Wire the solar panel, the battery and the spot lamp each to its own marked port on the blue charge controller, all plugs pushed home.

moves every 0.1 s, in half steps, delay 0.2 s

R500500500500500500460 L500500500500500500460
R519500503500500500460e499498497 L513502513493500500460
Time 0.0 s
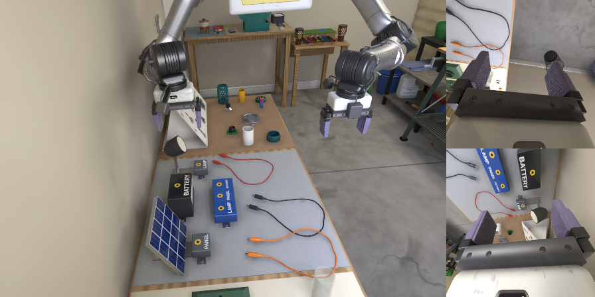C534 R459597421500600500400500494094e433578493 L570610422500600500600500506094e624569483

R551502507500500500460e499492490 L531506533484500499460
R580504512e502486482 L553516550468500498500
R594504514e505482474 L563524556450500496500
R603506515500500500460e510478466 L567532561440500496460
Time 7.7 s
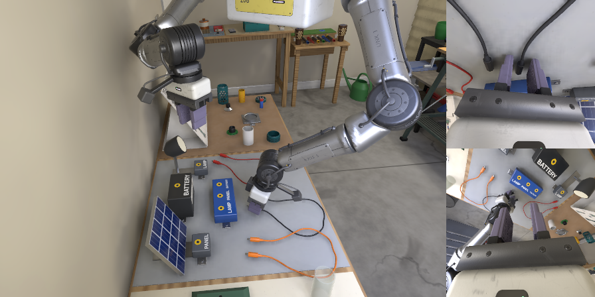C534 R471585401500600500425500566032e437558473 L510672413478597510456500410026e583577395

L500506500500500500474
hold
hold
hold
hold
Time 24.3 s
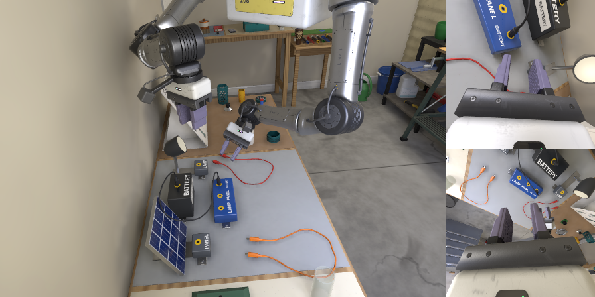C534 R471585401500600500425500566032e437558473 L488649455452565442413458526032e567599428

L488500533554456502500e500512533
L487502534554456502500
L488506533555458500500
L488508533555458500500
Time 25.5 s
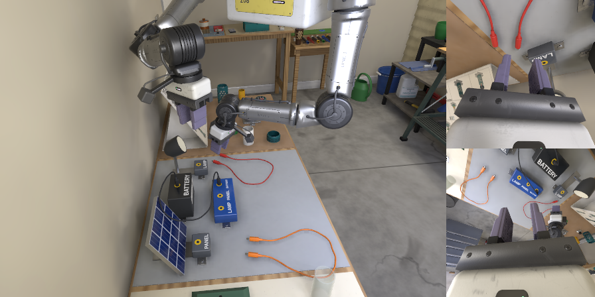C534 R471585401500600500425500566032e437558473 L480656474474596514446498416032e571605449

hold
hold
L501516498500500500494
L499530497
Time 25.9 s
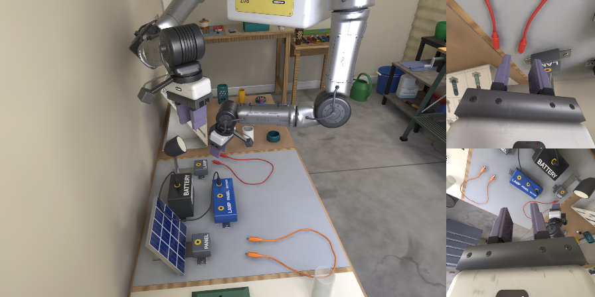C534 R471585401500600500425500566032e437558473 L480659475474595516447500415032e571605450

L499540497
L498542499
L500538500
L500528500
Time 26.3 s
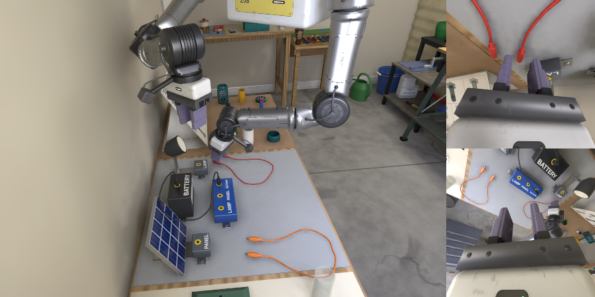C534 R471585401500600500425500566032e437558473 L480667475474595516448500415026e570605451

L500518500
L500512500
L500506500
hold
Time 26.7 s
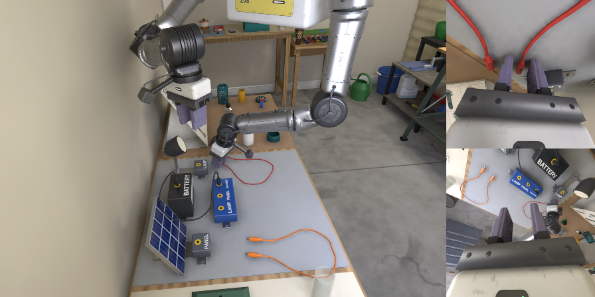C534 R471585401500600500425500566032e437558473 L480671475474595516448500415026e569605451

L500502500500500500473
hold
hold
hold
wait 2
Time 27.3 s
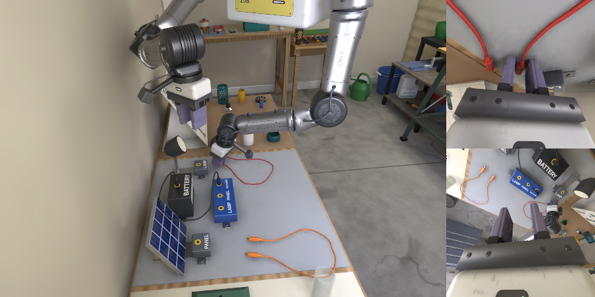C534 R471585401500600500425500566032e437558473 L480671475474595516448500415013e569605451

hold
hold
L497472498492506504500
L490442493485514509500
L483436489468524515500
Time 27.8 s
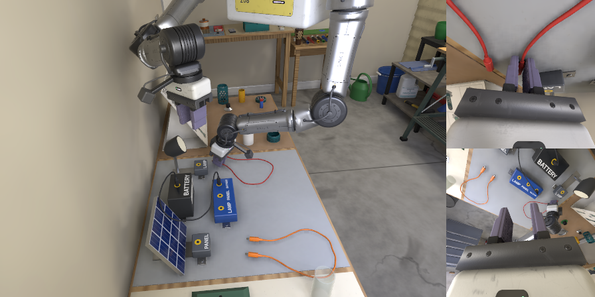C534 R471585401500600500425500566032e437558473 L479669474473595515446498416011e569605451

L480446487454536522500
L480458487447542522500
L479468484445544521500
L476472486445544519500
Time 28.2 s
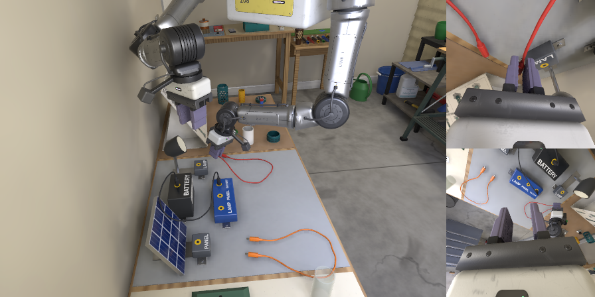C534 R471585401500600500425500566032e437558473 L476657472461592494431466436011e570604446

L478476490446544517500
L479480488445544514500
L480482487443546513500
L481484490443546510500
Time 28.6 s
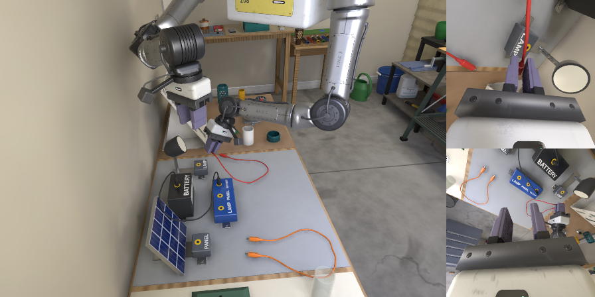C534 R471585401500600500425500566032e437558473 L472653470446581477423442475011e566603440

L481486492444544509500
L481488492445544507500
L483490493443544506500
L486494493442544505500e472484467
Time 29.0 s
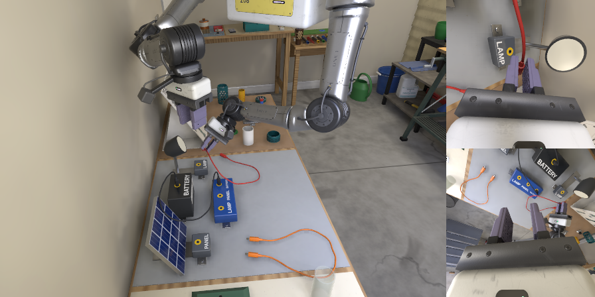C534 R471585401500600500425500566032e437558473 L467649468431564466428436527011e562601434

L486496496442542505500e469482467
L486496496441542502500
L488498499441542502500
L491504499441540502500
